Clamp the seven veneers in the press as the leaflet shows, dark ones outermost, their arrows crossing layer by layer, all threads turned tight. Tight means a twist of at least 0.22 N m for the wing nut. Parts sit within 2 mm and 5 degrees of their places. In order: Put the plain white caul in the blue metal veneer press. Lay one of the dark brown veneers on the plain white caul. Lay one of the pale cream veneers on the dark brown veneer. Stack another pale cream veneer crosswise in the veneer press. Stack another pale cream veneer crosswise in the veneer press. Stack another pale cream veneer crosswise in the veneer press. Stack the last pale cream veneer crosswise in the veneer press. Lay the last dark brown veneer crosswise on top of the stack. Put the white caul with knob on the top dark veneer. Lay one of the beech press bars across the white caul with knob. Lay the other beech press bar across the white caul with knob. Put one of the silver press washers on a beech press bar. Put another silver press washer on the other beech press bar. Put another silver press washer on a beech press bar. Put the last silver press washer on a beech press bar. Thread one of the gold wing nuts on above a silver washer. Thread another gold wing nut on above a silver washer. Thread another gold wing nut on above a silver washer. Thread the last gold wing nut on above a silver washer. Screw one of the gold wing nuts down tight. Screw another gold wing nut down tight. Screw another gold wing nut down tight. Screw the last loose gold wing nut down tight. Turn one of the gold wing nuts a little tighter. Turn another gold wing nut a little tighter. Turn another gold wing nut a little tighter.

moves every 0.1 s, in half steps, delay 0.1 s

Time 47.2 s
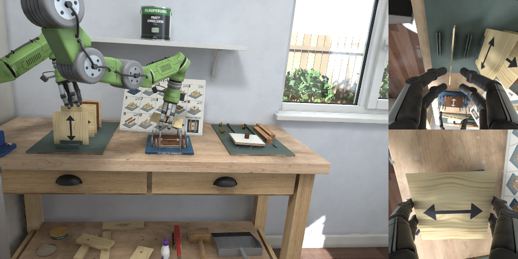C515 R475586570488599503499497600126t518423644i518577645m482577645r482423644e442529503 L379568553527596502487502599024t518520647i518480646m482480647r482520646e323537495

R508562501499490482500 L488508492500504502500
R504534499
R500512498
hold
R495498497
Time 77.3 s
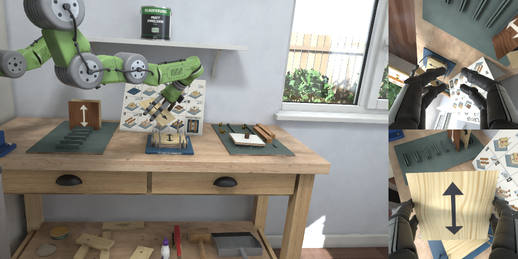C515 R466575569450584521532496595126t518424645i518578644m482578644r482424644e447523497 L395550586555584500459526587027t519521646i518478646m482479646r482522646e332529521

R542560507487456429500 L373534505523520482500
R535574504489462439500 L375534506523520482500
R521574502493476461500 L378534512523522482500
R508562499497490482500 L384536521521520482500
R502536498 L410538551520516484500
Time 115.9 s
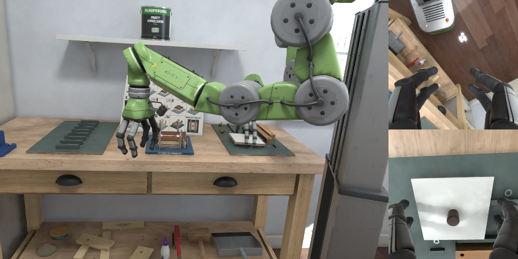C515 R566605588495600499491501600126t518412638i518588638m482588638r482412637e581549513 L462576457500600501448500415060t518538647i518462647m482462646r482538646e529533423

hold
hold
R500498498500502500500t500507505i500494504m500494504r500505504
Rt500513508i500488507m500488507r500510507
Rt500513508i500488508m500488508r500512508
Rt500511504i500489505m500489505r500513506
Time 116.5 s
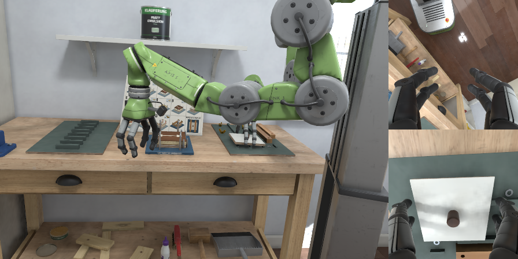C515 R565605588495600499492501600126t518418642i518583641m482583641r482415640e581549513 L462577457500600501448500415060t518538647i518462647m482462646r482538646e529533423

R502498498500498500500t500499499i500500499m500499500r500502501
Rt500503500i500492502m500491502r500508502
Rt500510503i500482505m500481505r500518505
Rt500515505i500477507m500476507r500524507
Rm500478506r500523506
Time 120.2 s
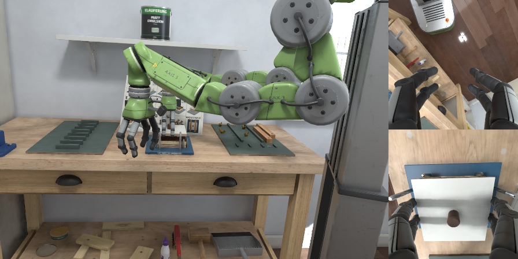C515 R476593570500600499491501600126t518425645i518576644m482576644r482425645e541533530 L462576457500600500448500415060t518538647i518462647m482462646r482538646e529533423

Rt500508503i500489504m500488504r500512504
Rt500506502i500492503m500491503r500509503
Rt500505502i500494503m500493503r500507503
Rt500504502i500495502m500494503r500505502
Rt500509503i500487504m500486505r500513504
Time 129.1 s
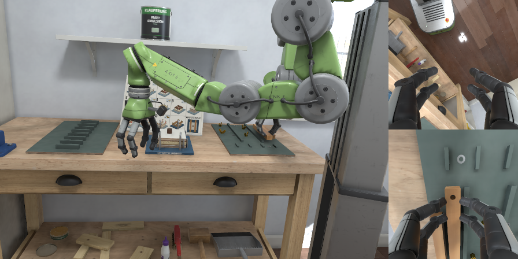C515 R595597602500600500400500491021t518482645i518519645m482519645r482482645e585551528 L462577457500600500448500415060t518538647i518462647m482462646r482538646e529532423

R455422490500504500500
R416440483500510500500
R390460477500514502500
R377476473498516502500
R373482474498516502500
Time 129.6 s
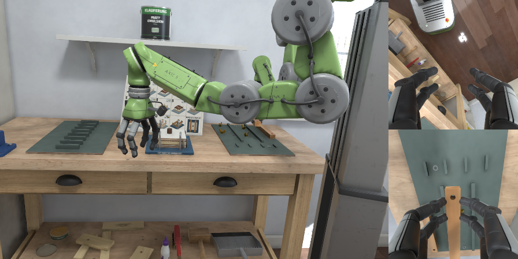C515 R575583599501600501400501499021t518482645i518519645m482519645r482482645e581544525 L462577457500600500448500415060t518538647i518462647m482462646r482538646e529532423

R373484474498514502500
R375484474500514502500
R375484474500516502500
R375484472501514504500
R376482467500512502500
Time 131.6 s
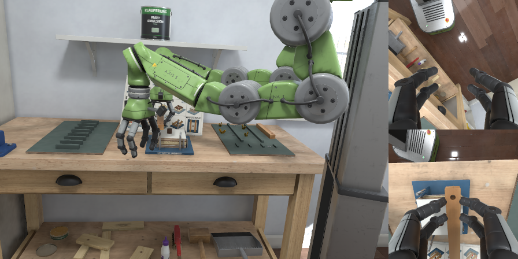C515 R469581551500600499400500491021t518482645i518519645m482519645r482482645e540530522 L462577457500600501448500415060t518538647i518462647m482462646r482538646e529532423

hold
R500498500
hold
hold
hold
hold
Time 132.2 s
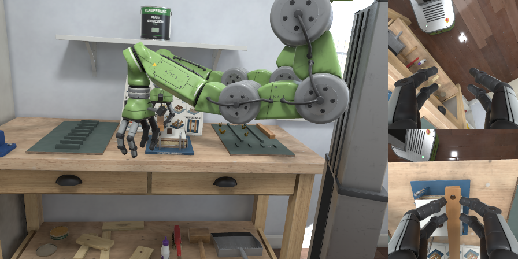C515 R469582551500600499400500491021t518482645i518519645m482519645r482482645e540531523 L462577457500600501448500415060t518538647i518462647m482462646r482538646e529532423

hold
R502498498
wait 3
R502500502502500502500
R503504504
R504508501
R502508500
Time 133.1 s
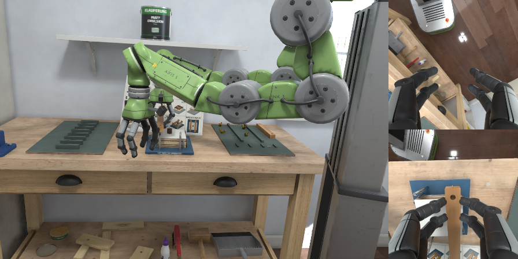C515 R469583552499600500400499491021t518482645i518519645m482519645r482482645e540532522 L462577457500600501448500415060t518538647i518462647m482462646r482538646e529532423

R502508500
R502508498
R502508498
R502508498
R502508500
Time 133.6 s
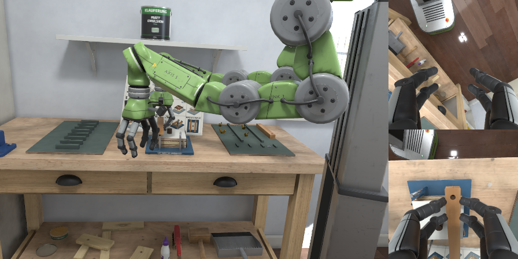C515 R469586552499600500400499491021t518482645i518519645m482519645r482482645e540533522 L462577457500600501448500415060t518538647i518462647m482462646r482538646e529532423

R502508500
R502508500
R502508498
R502510498
R504510497
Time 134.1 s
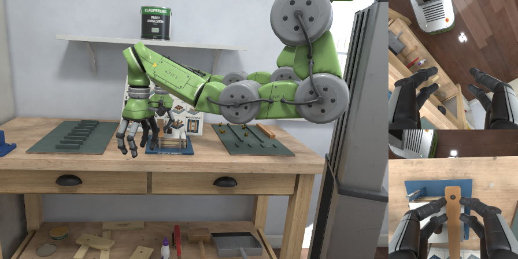C515 R469589552499600500400499491021t518482645i518519645m482519645r482482645e541535522 L462577457500600501448500415060t518538647i518462647m482462646r482538646e529532423

R504508499
R502508500
R502508500
R502508498
hold
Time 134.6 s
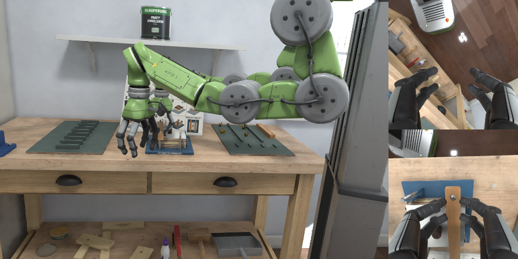C515 R469592552499600500400499491021t518482645i518519645m482519645r482482645e541536522 L462577457500600501448500415060t518538647i518462647m482462646r482538646e529532423

R502500498
hold
hold
R502502500500502500500t500516494i500476490m500475490r500524490
Rt500500501i500499500m500499500r500501500
Rt500499500i500501500m500501500r500499500
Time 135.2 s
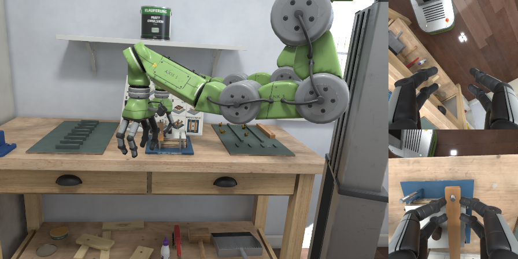C515 R469592552499600500400499492022t518481645i518519645m482519645r482481645e541536522 L462577457500600501448500415060t518538647i518462647m482462646r482538646e529532423

Rt500499500i500501500m500501500r500499500
R502502498500498500500t500499499i500501500m500501500r500499500
R502496500t500498500i500502500m500502500r500498500
R506466501t500493500i500507500m500507500r500493500
R516440507t500493501i500507501r500492501
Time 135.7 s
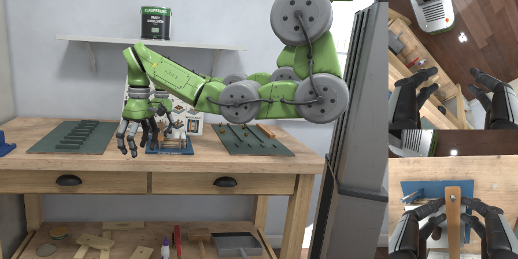C515 R469590552499600500400499491031t518477646i518523645m482523646r482477646e541535522 L462577457500600501448500415060t518538647i518462647m482462646r482538646e529532423

R550448530m500505501r500494501
R587470551
R605488564r500499500
R610496570
R610500570e550514507
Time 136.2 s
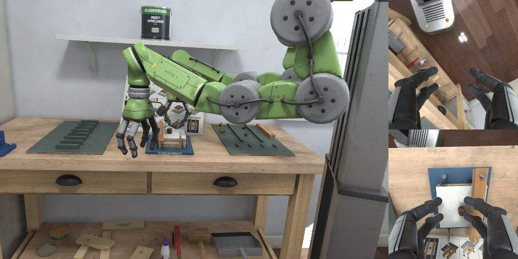C515 R491582566498600500400498491041t518471646i518528646m482529647r482471647e555535524 L462576457500600501448501415060t518538647i518462647m482462646r482538646e529532423

R608500568e546514508
R608502568e540512509
R610502568e536512510 Le498498500
R612504567
R611506565
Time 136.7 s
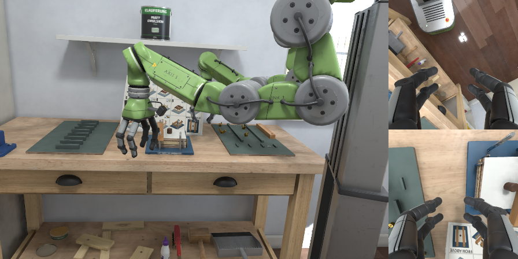C515 R520583585498600500400498491041t518471646i518528646m482528647r482471647e566539525 L462576457500600501448501415060t518538647i518462647m482462646r482538646e529532423

R613506561502498498500
R616506558
R616506556
R616506556
R617506554
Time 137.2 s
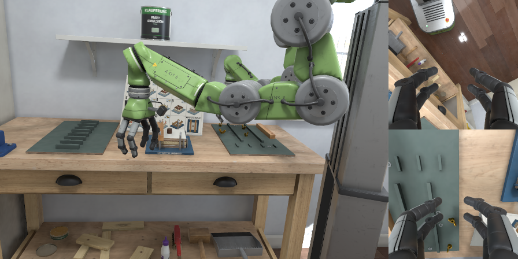C515 R547585600499600500400498490041t518471646i518528646m482528647r482471647e573540529 L462576457500600501448501415060t518538647i518462647m482462646r482538646e529532423

R617508554m500501500
R617506554
R618504556502500498500
R617506554
R616506554
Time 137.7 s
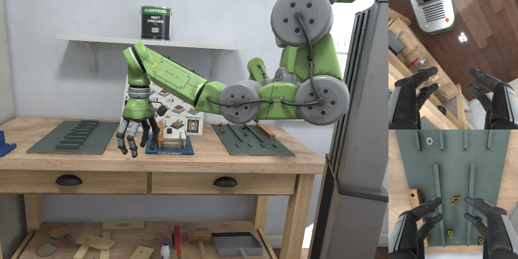C515 R581588617499600499401499490041t518471646i518528646m482529647r482471647e582541542 L462576457500600501448501415060t518538647i518462647m482462646r482538646e529532423

R613508553
R604514548
R573532532
R537548514
R513544502
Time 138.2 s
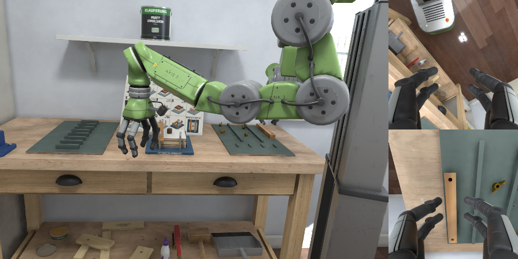C515 R603596628499600499401499490041t518471646i518528646m482529647r482471647e590541553 L462576457500600501448500415060t518538647i518462647m482462646r482538646e529532423

R504528497
R502512498
R502502498
hold
hold
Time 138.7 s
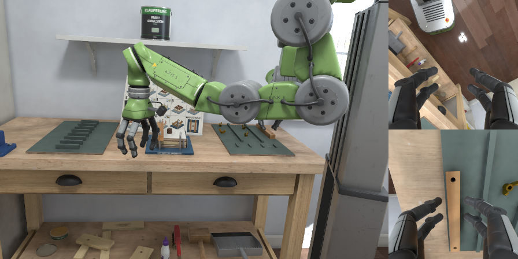C515 R603599628500600500400500490041t518471646i518528646m482529647r482471647e590543553 L462577457500600501448500415060t518538647i518462647m482462646r482538646e529532423

hold
hold
R499510496500498498500
R497522496
R499524496
R502522498
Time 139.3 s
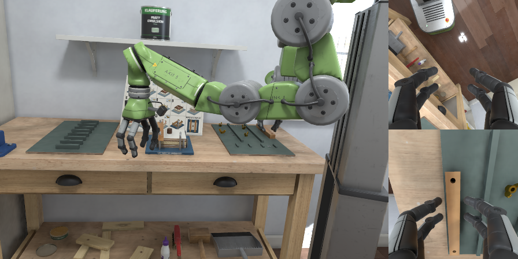C515 R603603628500600500401500489041t518471646i518528646m482529647r482471647e590544552 L462577457500600501448500415060t518538647i518462647m482462646r482538646e529532423

R502512498
hold
hold
hold
hold
R502500498500502500500t500505500i500495500m500494500r500506500
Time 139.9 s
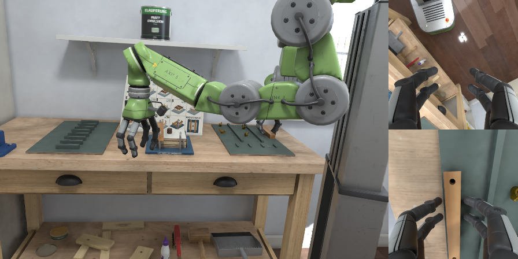C515 R603605628500600500401500489041t518471646i518528646m482529647r482471647e590545552 L462576457500600501448500415060t518538647i518462647m482462646r482538646e529532423

Rt500511500i500489500m500489500r500511500
Rt500504499i500494499m500493499r500506499
R502496498500498500500t500515495i500478492m500478492r500522492
Rt500499500i500500501m500497500r500503500
Rt500507498i500489497m500489497r500512497
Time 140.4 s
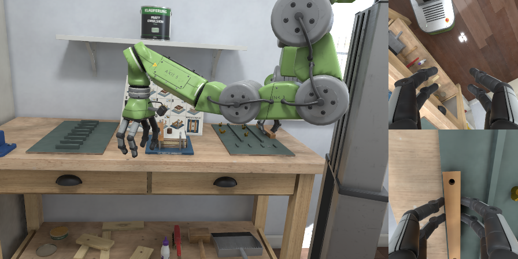C515 R603605628501600500401501489024t518480645i518519645m482520646r482480646e590545552 L462576457500600500448500415060t518538647i518462647m482462646r482538646e529532423

R500498498t500520492i500472488m500471487r500529487
Rt500532484i500457473m500457473r500544473
Rt500531483i500457473m500457472r500544472
Rt500529484i500459474m500458474r500542474
Rt500528486i500460476m500460476r500540476
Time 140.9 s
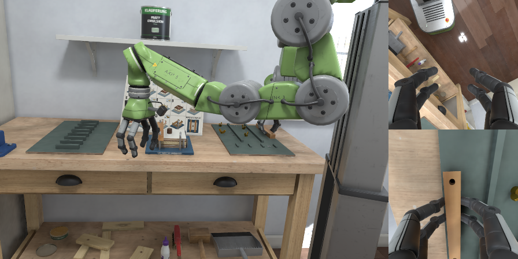C515 R603606628501600500401501489021t518482645i518519646m482519646r482482646e590545552 L462576457500600500448500415060t518538647i518462647m482462646r482538646e529532423

Rt500527486i500461476
R502494498t500526487i500461477m500461477r500539477
R502482498
R502464498
R501440496r500538477
R493422493
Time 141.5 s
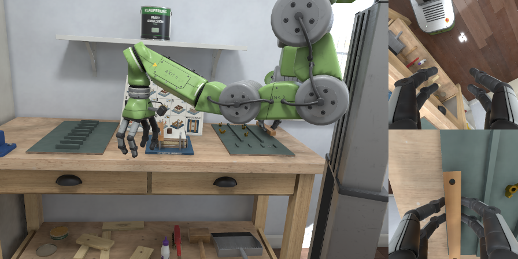C515 R603600628501600500401501489021t518481645i518519646m482519646r482482646e590543552 L462576457500600500448500415060t518538647i518462647m482462646r482538646e529532423

R462424478
R428436462e471496473 Le500498500
R406456450
R392474444
R388482443
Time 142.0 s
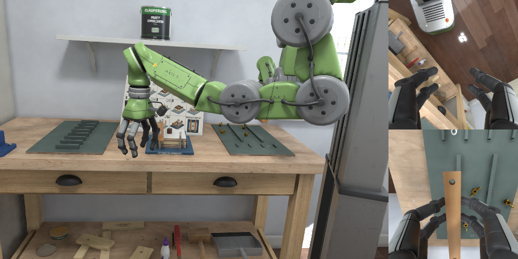C515 R583584618501600501401501489021t518481645i518519646m482519646r482482646e582540543 L462577457500600500448500415060t518538647i518462647m482462646r482538646e529532423

R388482443
R388482443
R390484443498502502500
R390484443
R388484443
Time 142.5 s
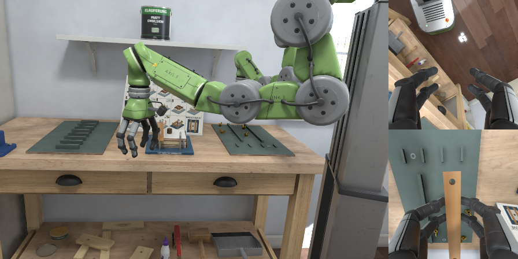C515 R553579603501600501400501490021t518481645i518519646m482519646r482482646e574537531 L462577457500600500448500415060t518538647i518462647m482462646r482538646e529532423

R388484441e472488481
R389484439e472488483
R391486434e472488483
R394492430 Le498504500
R397496425
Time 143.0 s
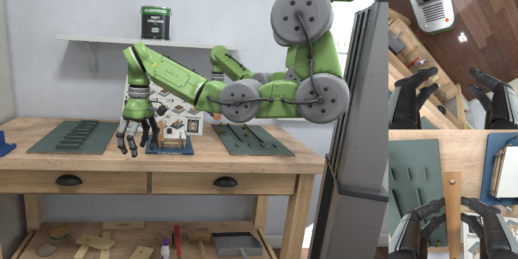C515 R525576588501600500400501490021t518481645i518519646m482519646r482482646e568534527 L462576457500600500448500415060t518538647i518462647m482462646r482538646e529531423

R399496423
R399498423
R403500422
R407502425
R422506437
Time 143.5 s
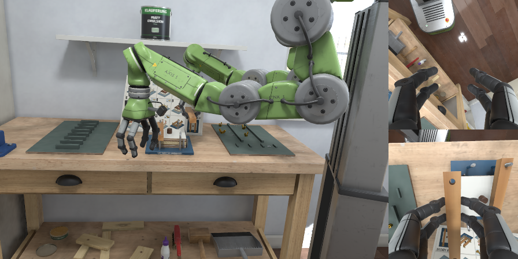C515 R496576566501600500400501490021t518481645i518519646m482519646r482482646e557531523 L462577457500600500448500415060t518538647i518462647m482462646r482538646e529532423

R452518460
R481530483
R497528494
R502518498
hold
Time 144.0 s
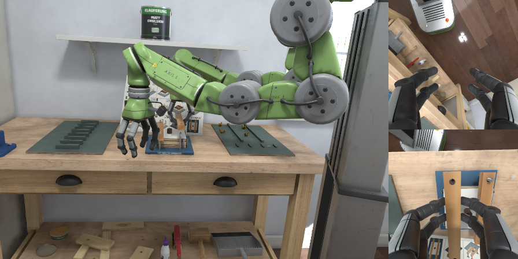C515 R489582560501600500400501490021t518481645i518519646m482519646r482482646e554533522 L462576457500600501448500415060t518538647i518462647m482462646r482538646e529532423

R504502497
hold
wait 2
R502498500
R502500500502502502500
R502504500
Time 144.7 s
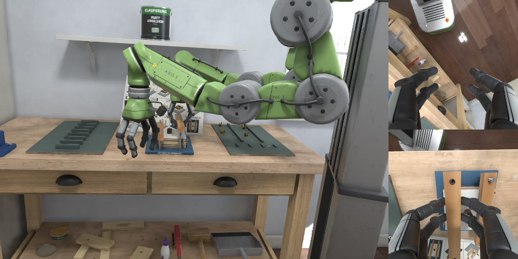C515 R489583560500600500400500490021t518481645i518519646m482519646r482482646e555534521 L462577457500600501448500415060t518538647i518462647m482462646r482538646e529532423

R502506500502502502500
R502508500
R502508500
R502508500
R502508500
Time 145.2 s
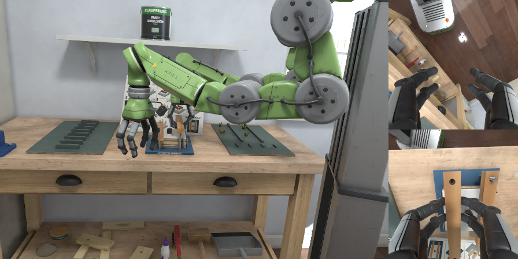C515 R489585561500600501400500492021t518481645i518519646m482519646r482482646e555535521 L462577457500600501448500415060t518538647i518462647m482462646r482538646e529532423

R502508498
R502508498
R502508498
R502508498
R502508500
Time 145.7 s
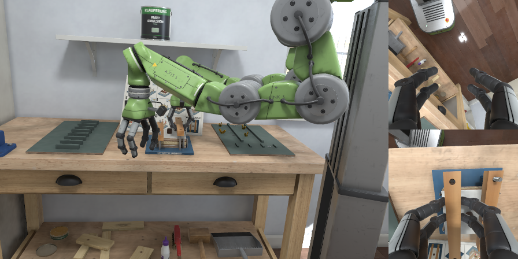C515 R489588561500600501400500492021t518481645i518519646m482519646r482482646e555537521 L462577457500600501448500415060t518538647i518462647m482462646r482538646e529532423

R502508500
R502508498
R502508498
R504508497
R502508500
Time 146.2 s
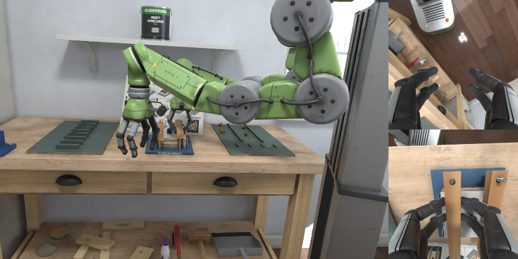C515 R489591561500600501400500492021t518481645i518519646m482519646r482482646e555538521 L462577457500600501448500415060t518538647i518462647m482462646r482538646e529532423

R502508500
R502508498
R502508498e498512500 Le498498500
hold
hold
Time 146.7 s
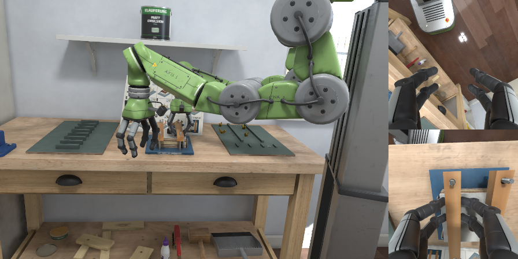C515 R489594561500600501400500492021t518481645i518519646m482519646r482482646e555540521 L462576457500600501448500415060t518538647i518462647m482462646r482538646e529532423

hold
hold
R502500500500502500500t500513495i500478491m500478491r500521491
Rt500501500i500499500m500499500r500501500
Rt500499500i500501500m500501500r500499500
Rt500499500i500501500m500501500r500499500
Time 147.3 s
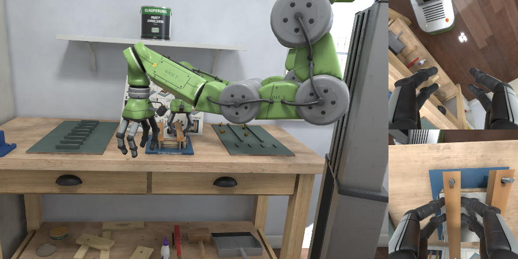C515 R489593561500600501400500492026t518479646i518521646m482521646r482479646e555540521 L462577457500600501448500415060t518538647i518462647m482462646r482538646e529532423

Rt500499500i500501500m500501500r500499500
R502496498t500498500i500502500m500502500r500498500
R502474498t500492500i500508500m500508500r500492500
R502452500t500492500i500508500m500508500
R504446499t500495500i500506500m500505500
R504454497t500499501m500502500
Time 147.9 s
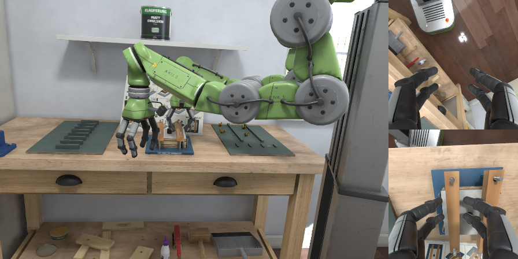C515 R489586561499600501400499493042t518471646i518528646m482529646r482472646e555536521 L462577457500600501448500415060t518538647i518462647m482462646r482538646e529532423

R502474498
R500490500
hold
hold
Rt500499500
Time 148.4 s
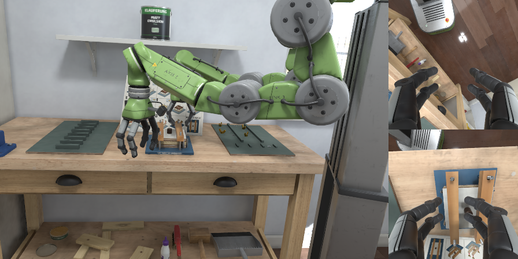C515 R489582561500600501400500493042t518471647i518529646m482529646r482471646e555534521 L462577457500600501448500415060t518538647i518462647m482462646r482538646e529532423

Rt500493502i500506502m500507502r500493502
Rt500480504i500521504m500521504r500479504
Rt500467502i500535502m500535502r500465502
Rt500463498i500537498m500537498r500463498
Rt500475496i500526496m500526496r500474496
Rt500487497
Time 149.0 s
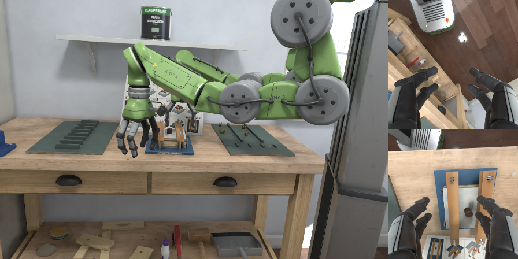C515 R489582561500600501400500493106t518439650i518561650m482561650r482439650e555534521 L462576457500600501448500415060t518538647i518462647m482462646r482538646e529532423

hold
hold
Rr500499500
R506498501t500506500i500497500m500497500r500503500
R528500521502514500500t500512500i500491500m500492500r500509500
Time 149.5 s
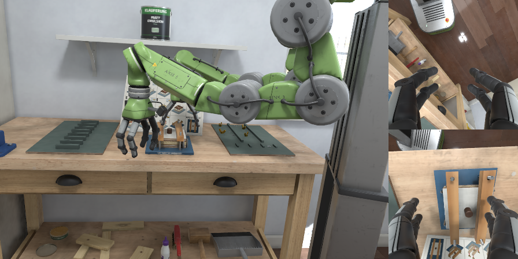C515 R489582561500600501400500493126t518426647i518573646m482573647r482426646e555534521 L462577457500600501448500415060t518538647i518462647m482462646r482538646e529532423

R555502545504530499500t500511500i500488500m500488500r500512500
R576504563504542499500t500509500i500488500m500489500r500512500
R588504573504548497500t500506500i500489500m500489500r500512500
R593506577504552497500t500505500i500488500m500489500r500512500
R593506579506552497500t500505500i500488500m500489500r500512500
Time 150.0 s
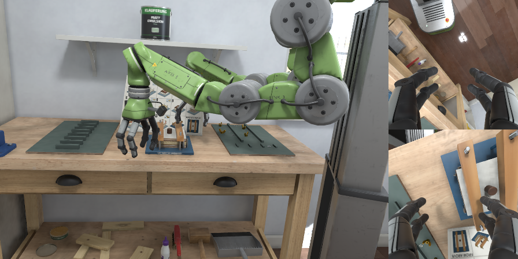C515 R504583574501600503402500522102t518441647i518558647m482559647r482442647e561535523 L462576457500600501448501415060t518538647i518462647m482462646r482538646e529532423

R592504579506552497500t500506500i500488499m500489500r500512499
R593504579506552497500t500507499i500488493m500489495r500512493
R597506574508544497500t500508499i500488488m500489491r500512488
R600506569507532495500t500509499i500488486m500488486r500512486
R608506556509508494500t500509495i500489490m500488488r500511490
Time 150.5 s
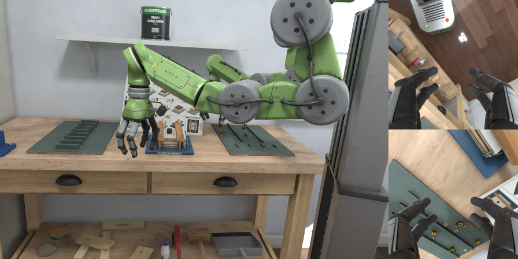C515 R533586598506600506425500567069t518452646i518536638m482539641r482464638e568535530 L462577457500600501448501415060t518538647i518462647m482462646r482538646e529532423

R612508537509488494500t500509492i500489495m500489492r500511495
R617510507510482490500t500509488i500490498m500490497r500510498
R616512479512488488500t500512488i500494499m500494499r500506499
R610516454512502486500t500510492i500495500m500495500r500505500
R604520436512516486500t500508496i500497500m500495500
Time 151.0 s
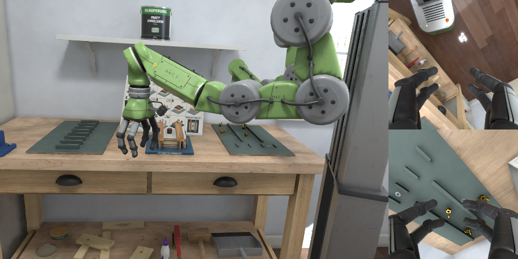C515 R561588604510598514421500562040t518467634i518523631m482525631r482477631e577540523 L462576457500600500448500415060t518538647i518462647m482462646r482538646e529532423

R599522429512524486500t500507499
R597522428512526486500t500506500
R593526428512524488500t500505500m500499500
R584532436510522488500t500500499i500498499m500498499r500502499
R556544459506516491500t500502498i500493497m500494497r500507497
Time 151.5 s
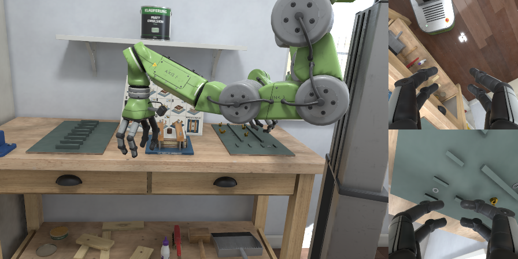C515 R591595585526594522437499578026t518479630i518520631m482520631r482480631e583545493 L462577457500600500448500415060t518538647i518462647m482462646r482538646e529532423

R525552481t500501500i500499499m500499499r500501499
R507544495t500502501i500502501m500502501r500498501
R502530500
hold
R502504498
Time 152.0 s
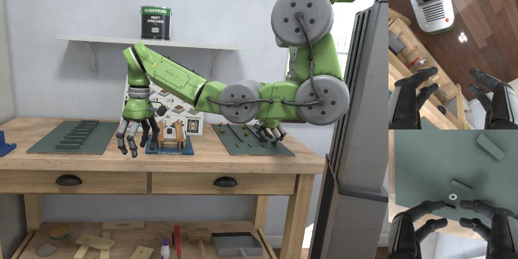C515 R596606581530593522441500581024t518480630i518519630m482519630r482481631e583548491 L462577457500600501448500415060t518538647i518462647m482462646r482538646e529532423

hold
R502498498
hold
hold
hold
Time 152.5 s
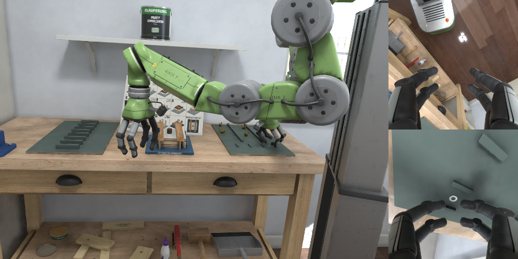C515 R596606581530593522441500581024t518480630i518520630m482520631r482480631e583548490 L462577457500600501448500415060t518538647i518462647m482462646r482538646e529532423

R504506501500502500500t500501500i500499500m500499500r500501500
R507512505t500504498i500494497m500494497r500506497
R507514505t500502500i500498500m500498500r500502500
R507514503t500503499i500496498m500496498r500505498
R504510499t500507498i500490496m500490496r500510496
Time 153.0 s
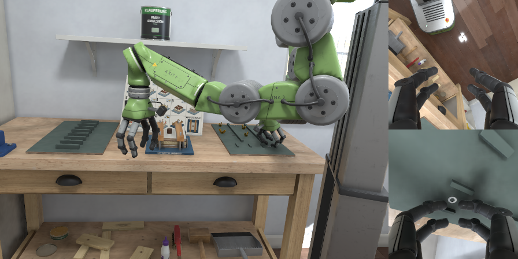C515 R597608582530593522442500581018t518483630i518517629m482517629r482483630e583549492 L462577457500600501448500415060t518538647i518462647m482462646r482538646e529532423

Rt500499500i500499500m500499500r500501500
Rt500501500i500496500m500496500r500503500
Rt500497502i500505503m500506503r500494503
R502500500t500500502i500500502m500500502r500500502
R502500500502502500500t500504502i500497502m500497502r500503502
